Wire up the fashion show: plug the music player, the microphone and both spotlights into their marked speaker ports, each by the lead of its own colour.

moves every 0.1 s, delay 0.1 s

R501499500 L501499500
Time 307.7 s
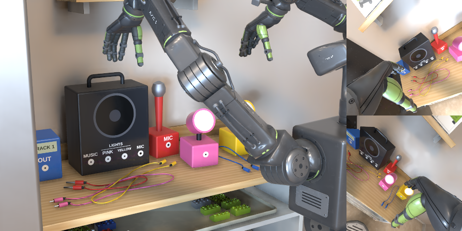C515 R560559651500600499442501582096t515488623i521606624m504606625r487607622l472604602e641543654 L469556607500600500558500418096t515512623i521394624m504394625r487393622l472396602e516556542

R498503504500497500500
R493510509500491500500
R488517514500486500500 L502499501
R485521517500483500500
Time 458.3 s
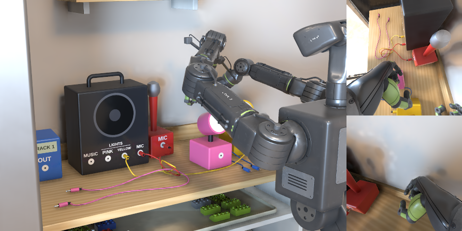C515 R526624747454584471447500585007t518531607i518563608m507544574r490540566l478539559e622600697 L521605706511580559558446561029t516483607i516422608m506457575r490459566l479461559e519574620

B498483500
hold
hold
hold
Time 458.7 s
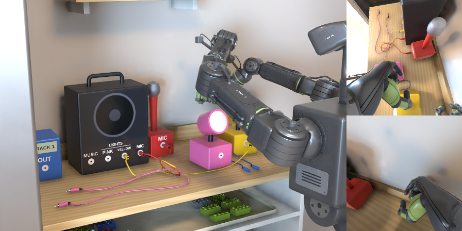C515 R533624751454584471447500585007t518531607i518563608m507544574r490540566l478539559e629600701 L528605710511580559558446561029t516483607i516422608m506457575r490459566l479461559e526574624

hold
hold
hold
hold
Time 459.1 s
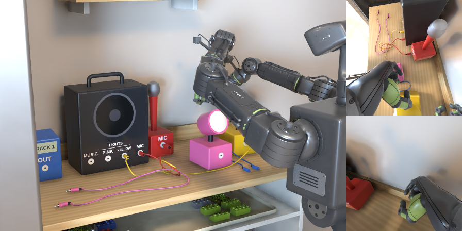C515 R532624751454584471447500585007t518531607i518563608m507544574r490540566l478539559e629600701 L527606709512580559558446561029t516483607i516422608m506457575r490459566l479461559e526574624

hold
hold
hold
hold
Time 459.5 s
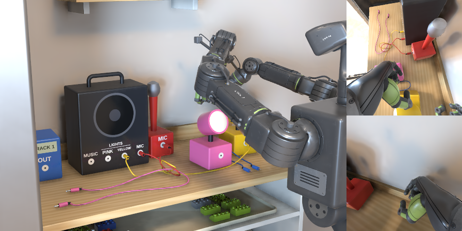C515 R533624751454584471447500585007t518531607i518563608m507544574r490540566l478539559e630600701 L527605709512580559558446561029t516483607i516422608m506457575r490459566l479461559e526574625

hold
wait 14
L491502494t500499500i500502500
L481505489500501501500t501494499i501505500
L471511486501501502500
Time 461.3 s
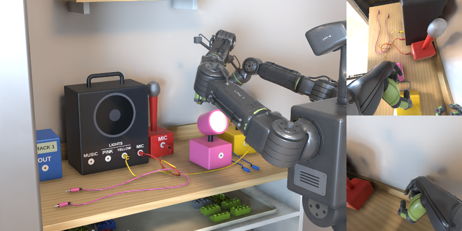C515 R533624751454584471447500585007t518531607i518563608m507544574r490540566l478539559e629600701 L526606709511580559558446561028t516483607i516423608m506457575r490459566l479461559e525574624

L466517484501502503500i501505500
L464526483501502504500t500498500i500504500
L465534484502502505500
L468539485503502506500t499503500i500501500e474517479
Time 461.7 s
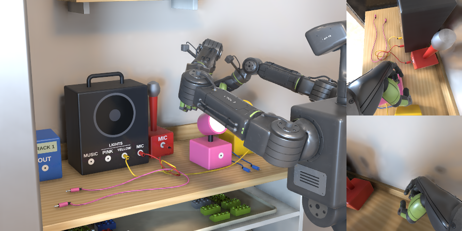C515 R533624751454584471447500585007t518531607i518563608m507544574r490540566l478539559e629600701 L512614702509579560562448559019t517477606i517429608m506457575r490459566l479461559e513579616

L472541485503501507500t500497499i501506498m500500498r500500499l500500499
L475540486502502506500t500498500i500501500m500500499r500501500l500501500
L478537488502502506500t501495499i501505499m500500499r500500499l500500499
L483533492501502505500t500500501i499497501m500500501r500500501l500500501
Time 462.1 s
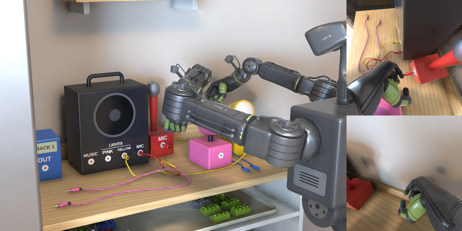C515 R533624751454584471447500585007t518531607i518563608m507544574r490540566l478539559e629600701 L499632696504578563569452555016t516476606i517433607m506457573r490460566l479461559e502588606

L488529496501503504500
L493522501
L497515503500501501500i500499500
L500508502
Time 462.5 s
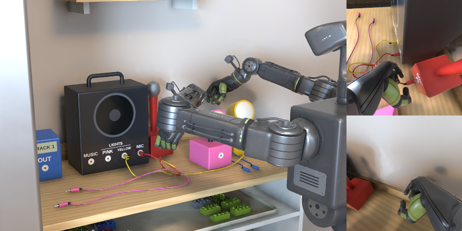C515 R532624751454584471447500585007t518531607i518563608m507544574r490540566l478539559e629600701 L493645695501577564573456552017t517475607i517431608m506457574r490460567l479461560e499595603

hold
hold
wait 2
L501498500
L501498501
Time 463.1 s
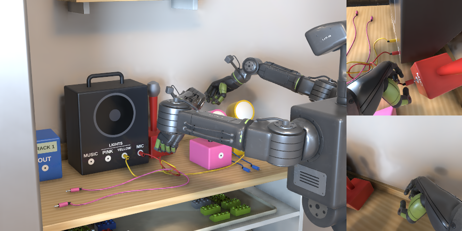C515 R532624751454584471447500585007t518531607i518563608m507544574r490540566l478539559e629600701 L493647695501577564573456552017t516475607i517431608m506457574r490460567l479461560e499596603

hold
hold
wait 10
L500502501
L500505504
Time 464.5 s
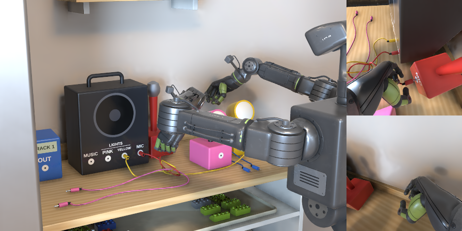C515 R533624751454584471447500585007t518531607i518563608m507544574r490540566l478539559e629600701 L493647696501577564573456552017t516475607i517431608m506457574r490460567l479461560e500596604

L500507505
L499506504e504502507
L499506504e504501506
L500505504
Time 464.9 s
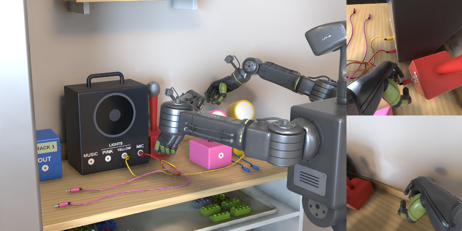C515 R533624751454584471447500585007t518531607i518563608m507544574r490540566l478539559e629600701 L492650698501577564573456552017t516475607i517431608m506457574r490460567l479461560e501597606

L501503502r500500499
hold
hold
L500500500t501495499i500505500
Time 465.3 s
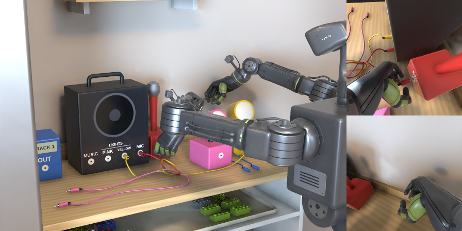C515 R532624751454584471447500585007t518531607i518563608m507544574r490540566l478539559e629600701 L492652699501577564573456552017t516476607i517431608m506457574r490460566l479461560e502597607

L500500500
Lt501496500i501505500
Li500505500
Lt500499500i500505500
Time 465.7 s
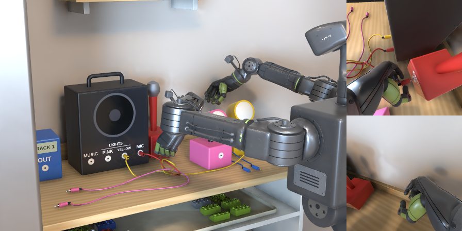C515 R533624751454584471447500585007t518531607i518563608m507544574r490540566l478539559e629600701 L492652700501577564573456552010t517471606i518435608m506457574r490460566l479461560e502598607

Lt500498500i501505500
Lt500497500i501505500
Li501505500
Lt500501500i500505500
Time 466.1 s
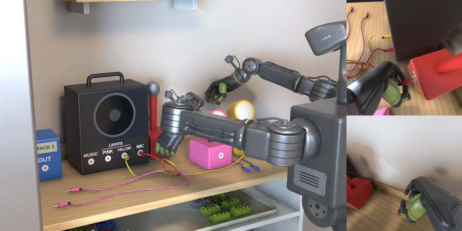C515 R533624751454584471447500585007t518531607i518563608m507544574r490540566l478539559e629600701 L492652700501577564573456552005t518469607i519442608m506457574r490460566l479461560e502598607

Lt500497498i500503498
Lt500491496i501508495m500500498r500500498l500500498
Lt501485493i502512492m500500497r500500497l501500497
Lt501485492i503513492m500500497
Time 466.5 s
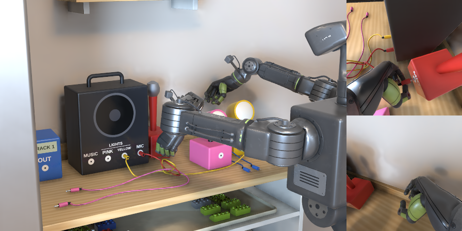C515 R532624751454584471447500585007t518531607i518563608m507544574r490540566l478539559e629600701 L492652700501577564573456552003t518468606i519444608m506457574r490460565l478461559e502598607

L501499499500499501500m500500497r500500497l501499497
Lm500500497r500500497
L501499499500500500500t501486493i503514492m500500497l500500498
Lm500500497r500500497l500500498
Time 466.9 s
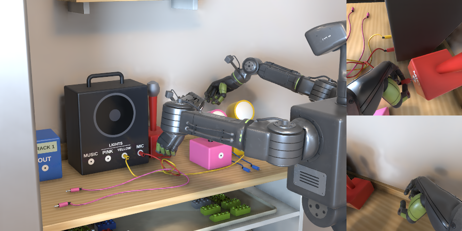C515 R532624751454584471447500585007t518531607i518563608m507544574r490540566l478539559e629600701 L492652700500577564573457552001t518466606i519444607m507456569r490460561l479460556e502598608

hold
Lm500500497r500499497l500499498
hold
hold
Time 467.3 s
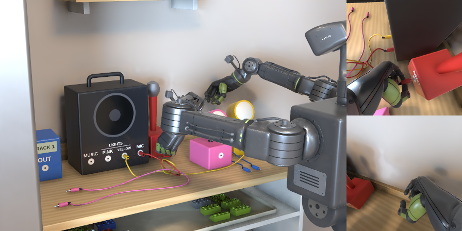C515 R533624751454584471447500585007t518531607i518563608m507544574r490540566l478539559e630600701 L492652700501577564573456552001t518466606i519444608m507456566r491460558l479460553e502598608

Lm500499498r499499499l500499498
hold
hold
Lm500499499r500499499
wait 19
L499499501498500500500
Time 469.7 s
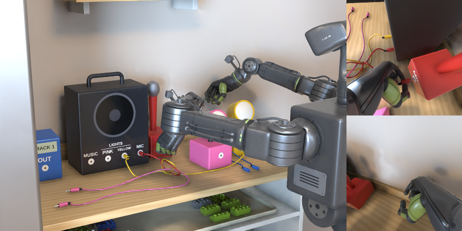C515 R533624751454584471447500585007t518531607i518563608m507544574r490540566l478539559e629600701 L492652700501577564573456552002t518466606i519444608m507455562r490458556l478458551e502598608

L497499504496500500500
L496499505497500500500
L496499506498500501500
L494499506499501502500
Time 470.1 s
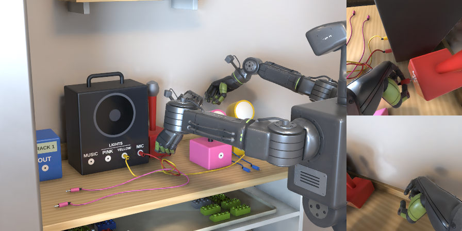C515 R533624750454584471447500585007t518531607i518563608m507544574r490540566l478539559e629600701 L491652701501580560573459554002t517466606i519444608m507455562r490458556l478458551e504598610

L492499506499503502500
L492499505499504502500
L493499505500504502500
L493499507500504501500
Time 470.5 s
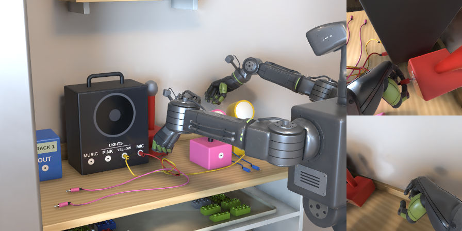C515 R533623750454584471447500585007t518531607i518563608m507544574r490540566l478539559e629600701 L488652702501581558576462552002t516466606i519444608m507455562r490458556l478458551e505598612

L493499508500504501500
L494499509500503502500
L496499509500503501500
L497499509500503501500
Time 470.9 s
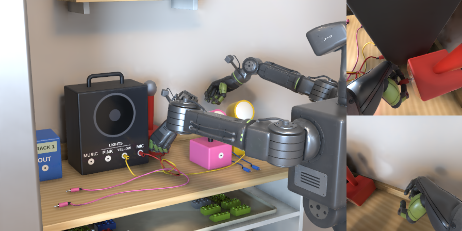C515 R532623750454584471447500585007t518531607i518563608m507544574r490540566l478539559e629600700 L486652703502582557579464549001t515465605i518443608m507455562r490458556l478458551e506598612

L497499509
hold
hold
L499495505
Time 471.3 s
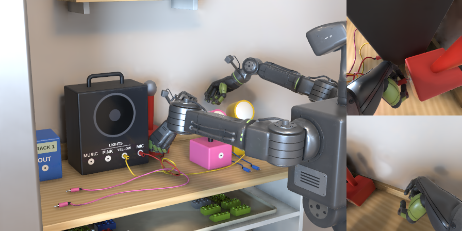C515 R533624750454584471447500585007t518531607i518563608m507544574r490540566l478539559e629600700 L486653704503582557580464548000t515465605i519444607m507454562r490458556l478458551e506599613

hold
hold
hold
hold
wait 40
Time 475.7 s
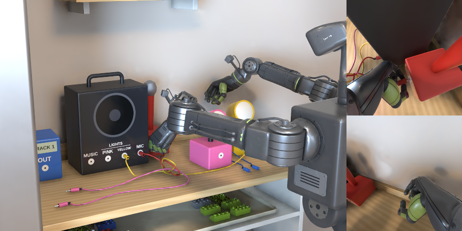C515 R533624750454584471447500585007t518531607i518563608m507544574r490540566l478539559e629600701 L486653704503582557580464548000t515465605i519445607m507454562r490458556l478458551e506599613

hold
L499497503i503513493m500501501r500499500
L500498501t503494497i501506496m500502503r500501502l500501501
L500499500500500500500t503503501i500495499m500502509r500502507l501502506
L500499499t502508502i499489500m500500508r500502506l501502505
Lt502509502i499489500m500500508r500501504l500501503
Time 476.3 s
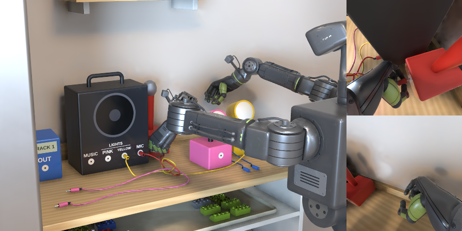C515 R533624751454584471447500585007t518531607i518563608m507544574r490540566l478539559e629600701 L486653704503582557580464548001t516465605i519443607m507456563r490459558l478460553e506599613

Lt500506500i499493501m500500506r500500503l500500502
L501500499500501501500t500501500i500498501m499500506
L502499497m499500507r500500502l500500502
L503499495500501501500t500499500i500501500m499499507r500500502l500500502
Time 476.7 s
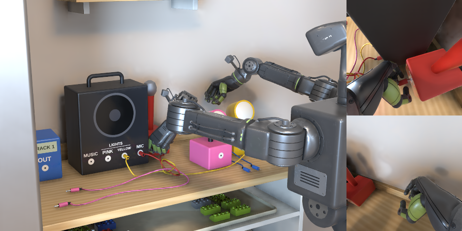C515 R533624751454584471447500585007t518531607i518563608m507544574r490540566l478539559e629600701 L486652703503582557581465548014t517474607i518432608m507457569r490460564l478461557e505598612

L503498494m500499508
L503499496501501501500m500498508
L502499498m500499506l501500501
L501499499
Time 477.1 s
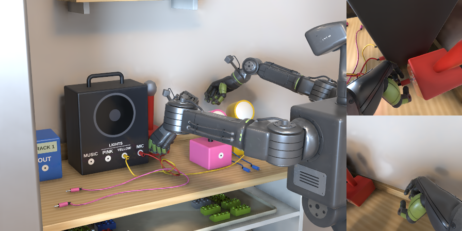C515 R532624751454584471447500585007t518531607i518563608m507544574r490540566l478539559e629600701 L486652702502582557581465547013t518473607i518433608m506456576r490460566l478461559e504598610

Lm500499503
hold
Lm500501501
Lm500501499
Lm500501499
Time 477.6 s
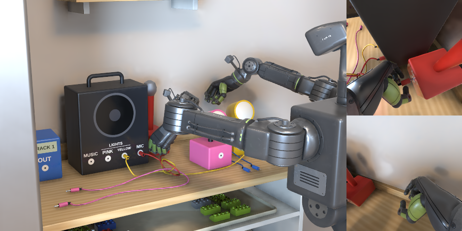C515 R533624751454584471447500585007t518531607i518563608m507544574r490540566l478539559e629600701 L486652701502582557582466546013t518473607i518433608m506456580r490460566l479461560e503598610

Lm500500499
Lm500500499
Lm500500498
Lm500500497
Lm500500497
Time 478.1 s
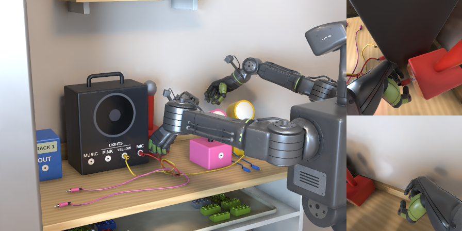C515 R532624751454584471447500585007t518531607i518563608m507544574r490540566l478539559e629600701 L486652701502582557582466546013t518473607i518433608m506456577r490460566l479461560e503598610

Lm500500496
Lt500496500i500504500
L501498499498500501500t500495500i500505500
L502498499496500502500i500505500m500501500
L502498499495500502500t500502500i501505500
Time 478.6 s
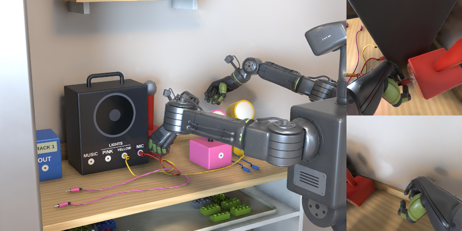C515 R532624751454584471447500585007t518531607i518563608m507544574r490540566l478539559e630600701 L486652701502583556582467547008t517469607i518437608m506456574r490460566l479461560e504598610

L501498499496500501500i501505500
Li501505500
L501499499499500500500i500505500
Lt500497498i500502498
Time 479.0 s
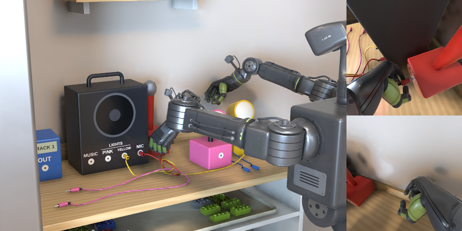C515 R533624751454584471447500585007t518531607i518563608m507544574r490540566l478539559e630600701 L487652701501586552583470548008t517472607i519442608m506457574r490460566l479461560e506597612

Lt501492497i501506496m500500497r500500498l500500498
Lt501488495i502510493r500500497
Lt501486494i502512493m500500497l500500497
L500498499t501487494i502513493m500500497r500500497
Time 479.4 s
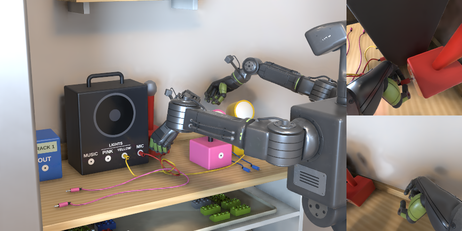C515 R533624751454584471447500585007t518531607i518563608m507544574r490540566l478539559e630600701 L487652701501586551582470548002t518467605i519444607m506456572r490460564l479461558e506597613

Li502513493m500500497r500500497l501499498
Lt501488494m500500497r500500497l501499498
Lm500500497r500500497l500499498
hold
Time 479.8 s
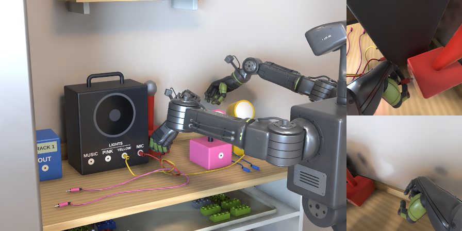C515 R533624751454584471447500585007t518531607i518563608m507544574r490540566l478539559e629600701 L487652701501586551582471548001t517466606i518443608m506456568r490460560l479460555e506597613

Li503514492m500500497r500499497l500500498
hold
Lm500499497l500499498
hold
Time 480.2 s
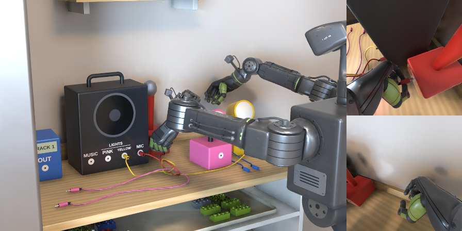C515 R533624751454584471447500585007t518531607i518563608m507544574r490540566l478539559e629600701 L487652701501586551582471548001t517466606i519443608m506456564r491459557l479459552e506597613

Lt501488494r499499499l500499499
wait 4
Lt502485492i504517489r500499500
L501499500501499501500t503477484i506524481m500500501
Lt504474482i507526478
L501499501t504473481i507527477m500499500
